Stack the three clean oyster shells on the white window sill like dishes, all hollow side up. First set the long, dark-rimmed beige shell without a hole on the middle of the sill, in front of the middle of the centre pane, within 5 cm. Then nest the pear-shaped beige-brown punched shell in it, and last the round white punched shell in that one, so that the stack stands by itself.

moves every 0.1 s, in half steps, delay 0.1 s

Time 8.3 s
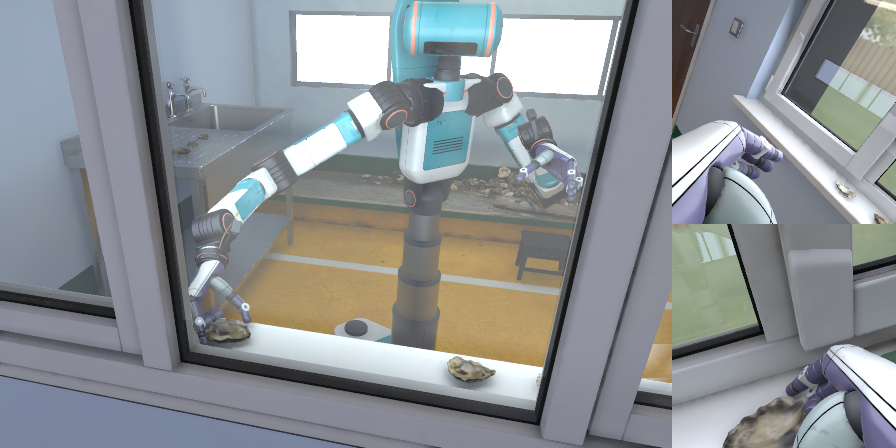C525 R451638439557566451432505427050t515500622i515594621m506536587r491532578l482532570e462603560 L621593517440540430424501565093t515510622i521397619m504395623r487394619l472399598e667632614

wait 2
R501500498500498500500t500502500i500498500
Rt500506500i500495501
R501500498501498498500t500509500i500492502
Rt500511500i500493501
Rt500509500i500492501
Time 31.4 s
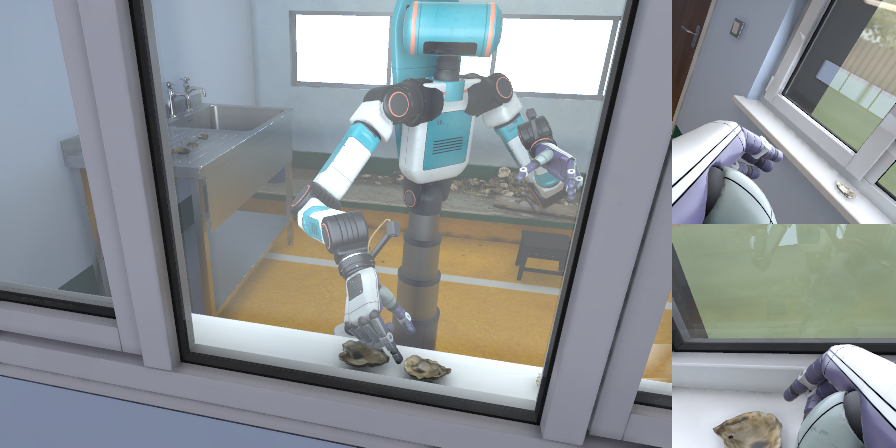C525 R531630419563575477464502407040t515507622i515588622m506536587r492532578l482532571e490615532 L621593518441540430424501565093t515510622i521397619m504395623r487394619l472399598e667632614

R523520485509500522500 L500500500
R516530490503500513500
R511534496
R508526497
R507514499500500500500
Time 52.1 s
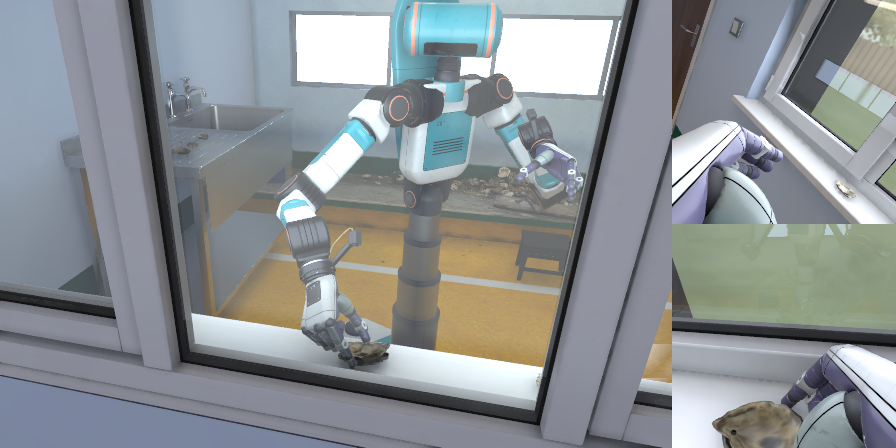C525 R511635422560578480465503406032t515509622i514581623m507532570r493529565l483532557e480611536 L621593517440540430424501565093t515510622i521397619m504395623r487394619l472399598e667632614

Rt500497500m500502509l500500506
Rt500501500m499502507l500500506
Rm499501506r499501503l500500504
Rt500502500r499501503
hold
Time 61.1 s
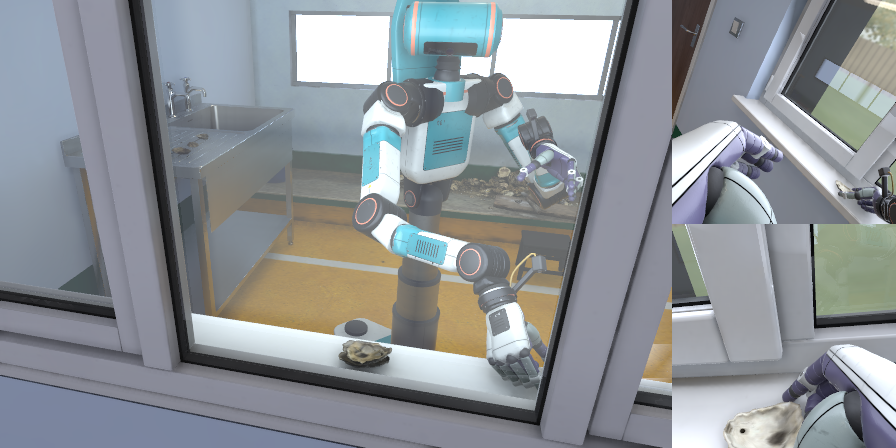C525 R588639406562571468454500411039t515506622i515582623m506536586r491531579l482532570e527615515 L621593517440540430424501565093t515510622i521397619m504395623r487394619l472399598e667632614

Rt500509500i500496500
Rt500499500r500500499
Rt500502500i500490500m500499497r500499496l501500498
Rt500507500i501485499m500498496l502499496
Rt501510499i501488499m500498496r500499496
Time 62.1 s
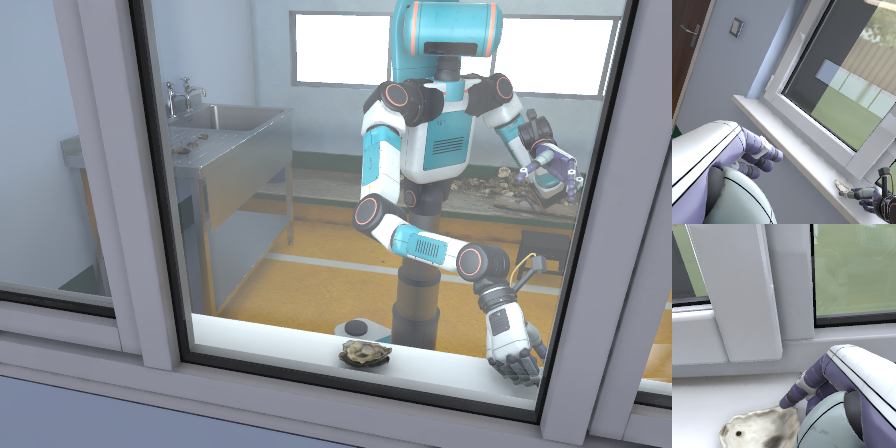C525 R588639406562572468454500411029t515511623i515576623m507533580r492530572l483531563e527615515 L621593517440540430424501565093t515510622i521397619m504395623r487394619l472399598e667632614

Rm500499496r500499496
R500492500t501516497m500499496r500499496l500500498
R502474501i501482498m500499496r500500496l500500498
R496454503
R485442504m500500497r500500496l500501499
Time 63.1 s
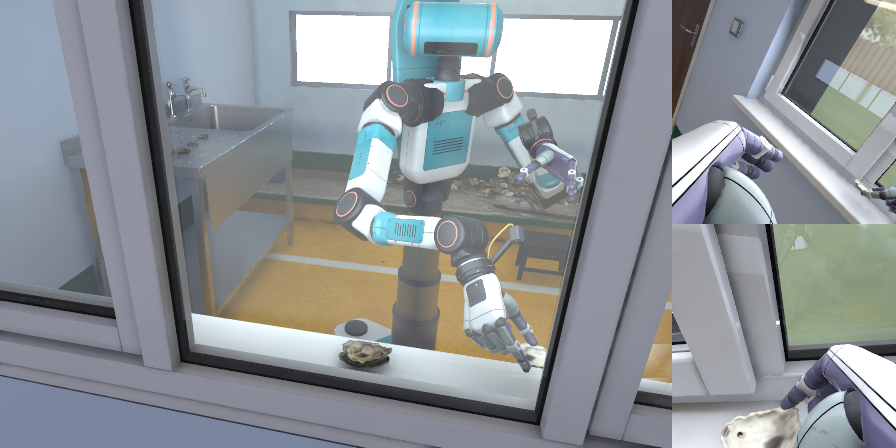C525 R575626409563571468454500411028t515512623i514577623m507532571r492528565l483531556e514612515 L621593517440540430424501565093t515510622i521397619m504395623r487394619l472399598e667632614

R398500520500498496500e413490534
R398498520500498496500e414484537
R398500520499496497500t500515498i503480498m500500499r500501498e418478539
R398500520499496497500e421474541
R398500520500498496500
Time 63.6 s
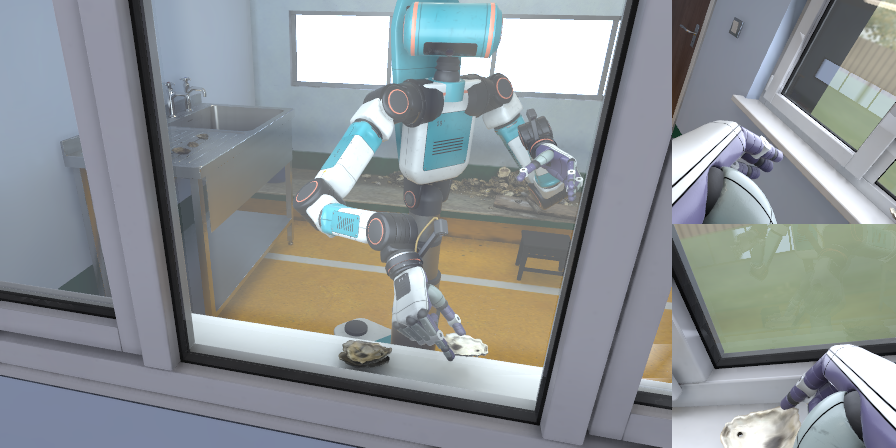C525 R547626415566568469456501410028t515511623i514576623m507532570r492528564l483531556e490610526 L621593517440540430424501565093t515510622i521397619m504395623r487394619l472399598e667632614

R398500520500498496500t500513498i502482498
R402498517498498495500t500512498i502485498
R410500517t500511498i501486499m500501501
R427504515i501487499m500501502r499500500l501500502e469484529
R444510512501500498500t501514498i502483498
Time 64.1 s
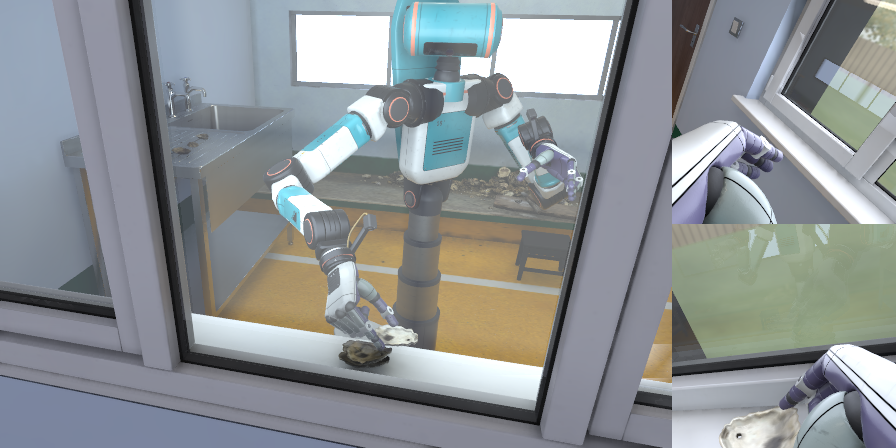C525 R520626421570565469458502409028t514511623i515576623m507532570r492529564l483531556e472600537 L621593517440540430424501565093t515510622i521397619m504395623r487394619l472399598e667632614

R462516508t501513498m500500501r500500499
R478516504t501511498i502485498
R492510503t501512498i501484498
Rt501515498i501482498m500500499
Rt501515497l501500500
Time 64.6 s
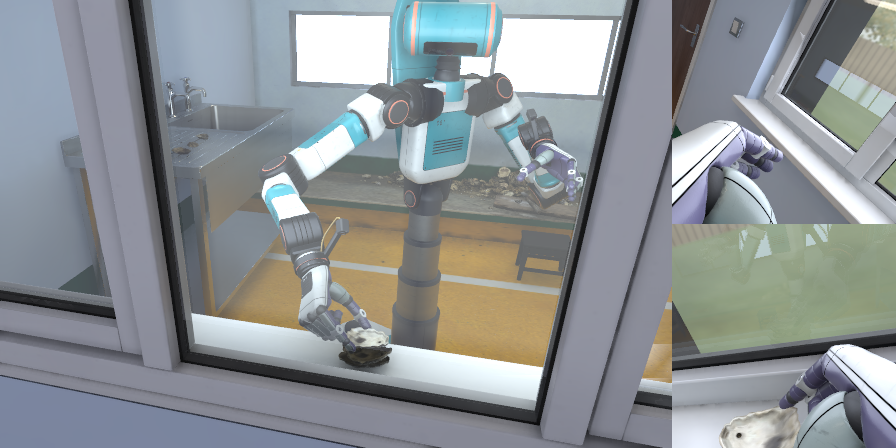C525 R511629423570564469458503409028t514511623i515576623m507533571r492529565l483531557e470600541 L621593517440540430424501565093t515510622i521397619m504395623r487394619l472399598e667632614

R500498500i502481497
R500500500m500500499
R500506500
R500512500498498499500
R500516500
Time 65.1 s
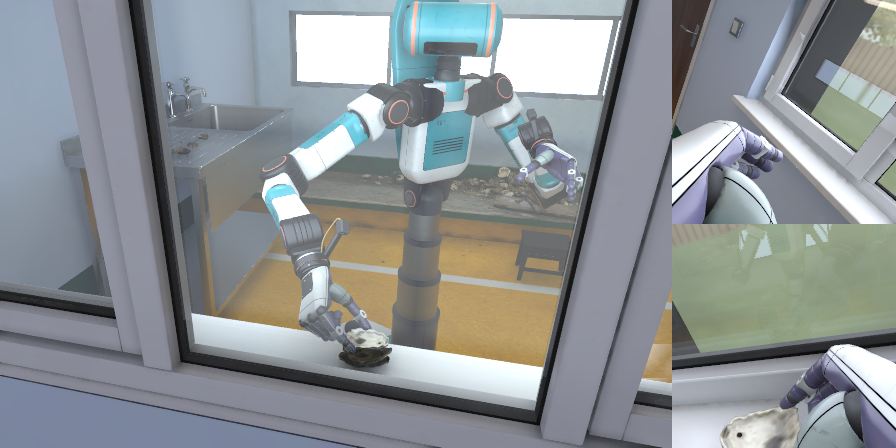C525 R511630423570564469458502409028t514511623i515576623m507533570r492529564l483531557e470601540 L621593517440540430424501565093t515510622i521397619m504395623r487394619l472399598e667632614

R500514500
R500508500
R500504500
hold
R499500502
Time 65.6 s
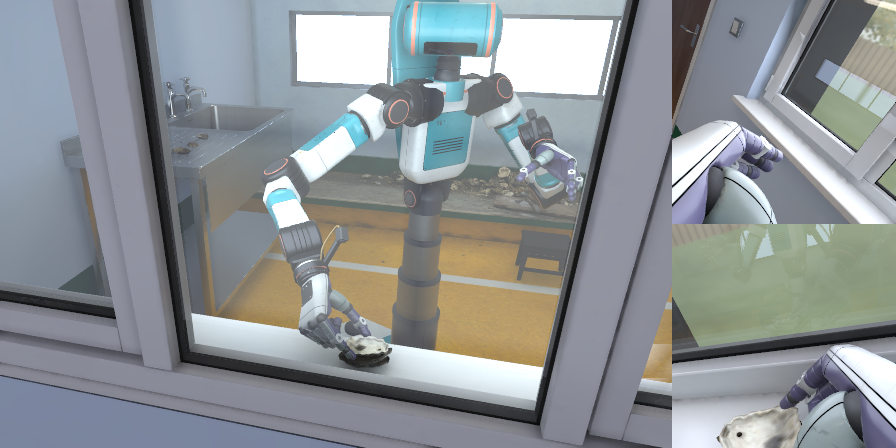C525 R511633422571564469459502409028t514511623i515576623m507533570r492529564l483531557e471602540 L621593517440540430424501565093t515510622i521397619m504395623r487394619l472399598e667632614

hold
hold
Rt501512498i502485499
Rt500505500i500494500r500500499l500500501
Rt500499500i500500499r500499500l499500500
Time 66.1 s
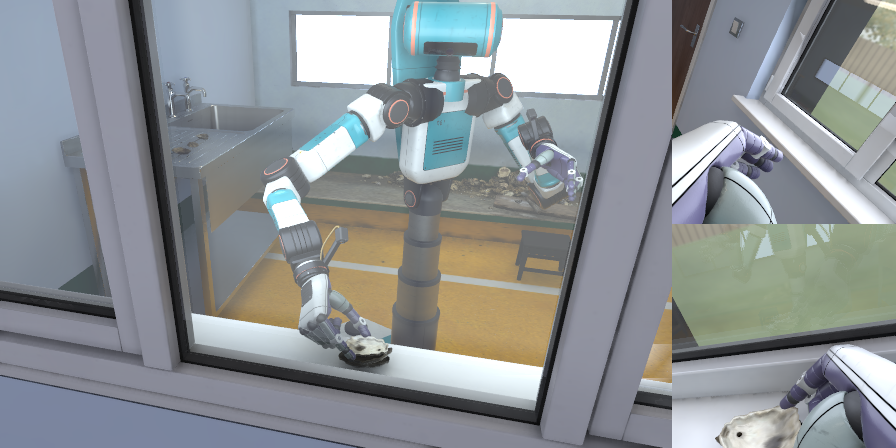C525 R511633423571564469459502409028t514511623i515576623m507533570r492529564l483531557e471602541 L621593517440540430424501565093t515510622i521397619m504395623r487394619l472399598e667632614

Ri500500499r499500500l501500500
Rt500499500r500501500l501500500
Ri500500501r500501500l501500500
Rt500497500i500502501
Rt500494499i500508500m500500505r500500503l500500502
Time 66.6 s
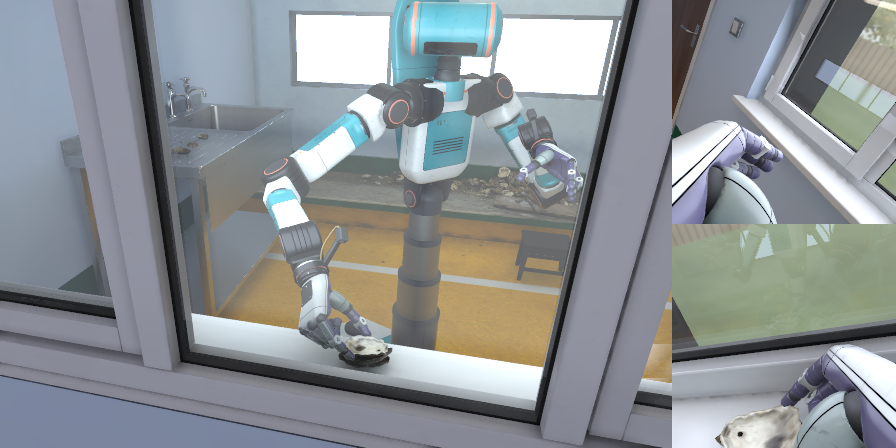C525 R511633423571564469459502409031t514509623i515578623m507533570r493529565l483531556e471602541 L621593517440540430424501565093t515510622i521397619m504395623r487394619l472399598e667632614

Rt501493499i501511499m500501504r499500503l499500505
Rt501496499m500502510r499499506l499501510
Rt501500500m499502509r499499506l500500506
Rt500503500i500501500m499503509r500500506l500500504
R500496500m499502507l500500505
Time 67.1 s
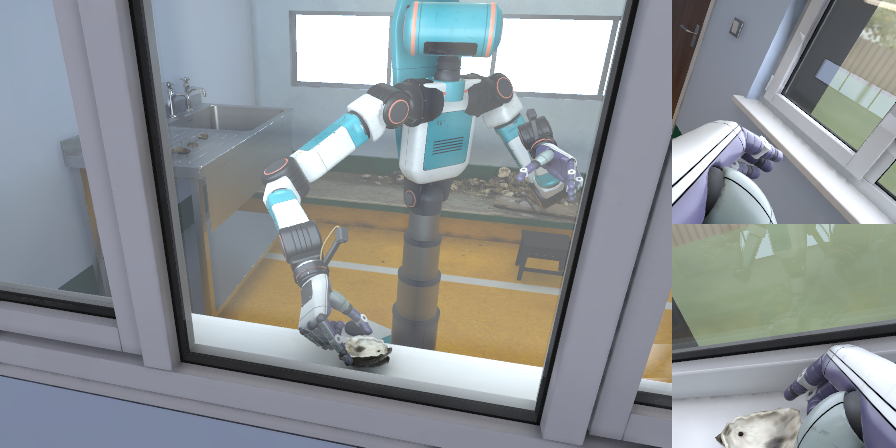C525 R511633423571564469459502409044t515503622i515590622m507534579r492529571l482531564e471602541 L621593517440540430424501565093t515510622i521397619m504395623r487394619l472399598e667632614

R496474503m500502505r500501502
R492448507m500501502r499502504l500502505
R488438528498500499500m500500502r500501502l500501502e476486526
R488440555497502496500m500500501r500501501l500501502e473504549
R490452578498502495500r500501500e475524572
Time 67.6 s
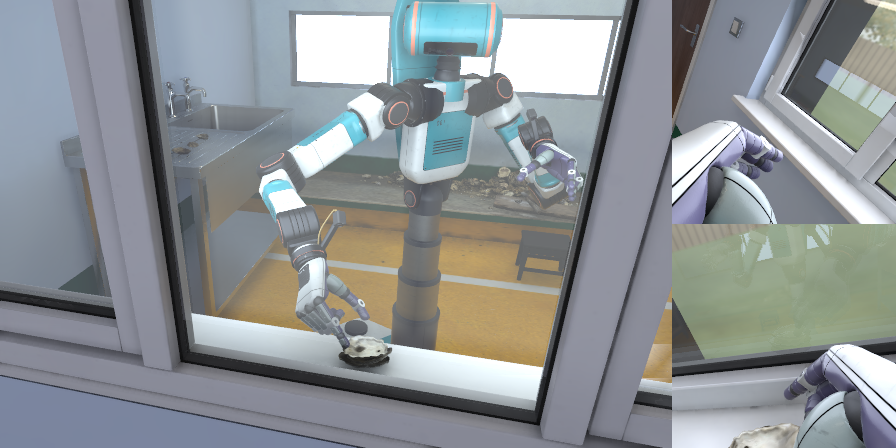C525 R509624425571563469459501409043t515505622i515590622m506536586r491530577l482532569e468599543 L621593517440540430424501565093t515510622i521397619m504395623r487394619l472399598e667632614

R490460591496502496500
R490468591496504496500
R492472583496502494500
R493478568498502495500
R494482551497502496500
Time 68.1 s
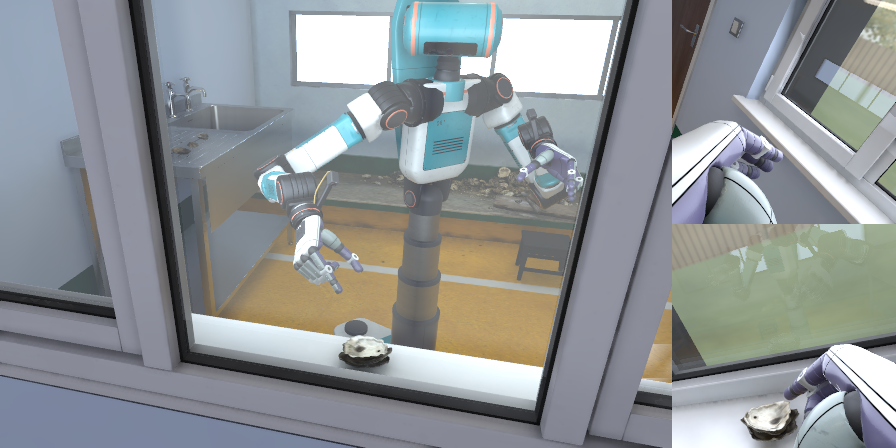C525 R507613448572559464455500410042t515506622i515590622m506536587r491531578l482532570e464608564 L621593517440540430424501565093t515510622i521397619m504395623r487394619l472399598e667632614

R498490530
hold
hold
hold
hold
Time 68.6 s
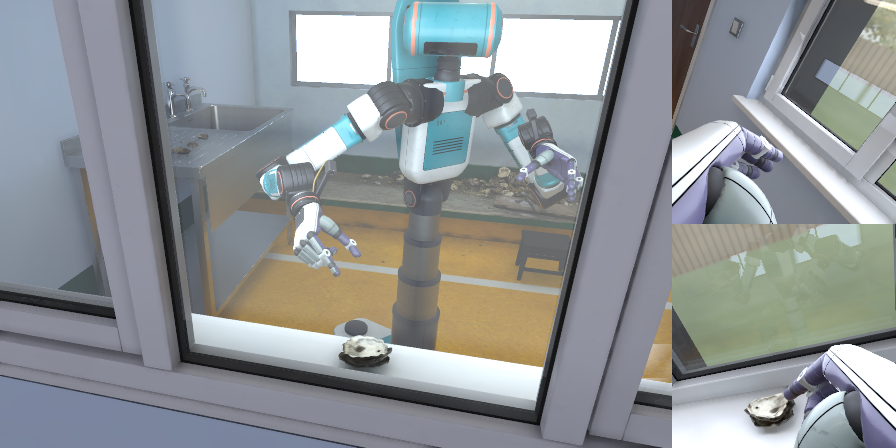C525 R506611455573558463455500411042t515506622i515590622m506536587r491531578l482532570e464610571 L621593517440540430424501565093t515510622i521397619m504395623r487394619l472399598e667632614

hold
hold
hold
hold
hold
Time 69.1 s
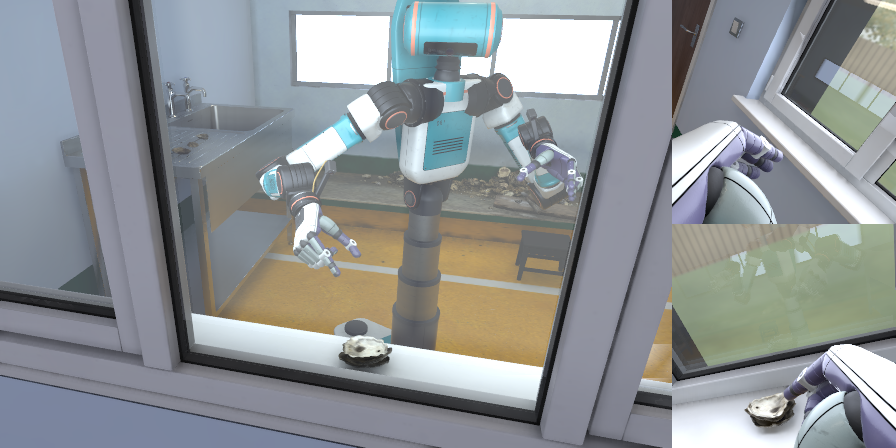C525 R506611455573557463455500411042t515506622i515590622m506536587r491531578l482532570e464610571 L621593517440540430424501565093t515510622i521397619m504395623r487394619l472399598e667632614

hold
hold
hold
hold
hold
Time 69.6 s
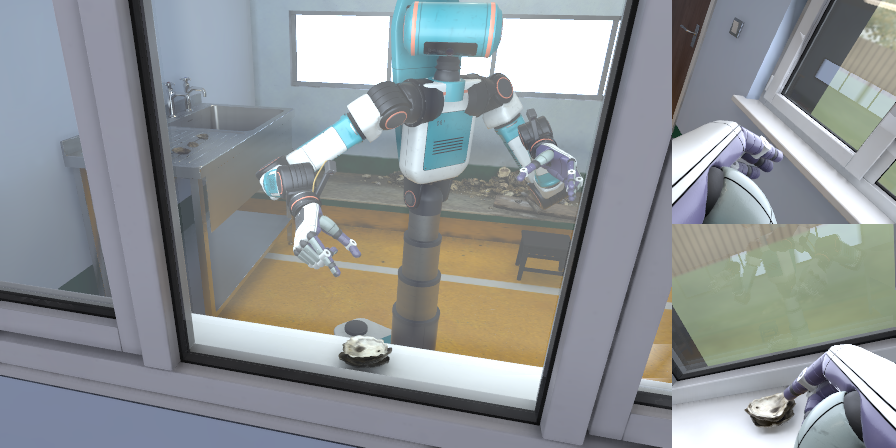C525 R506611455573557463455500411042t515506622i515590622m506536587r491531578l482532570e464610571 L621593517440540430424501565093t515510622i521397619m504395623r487394619l472399598e667632614

done
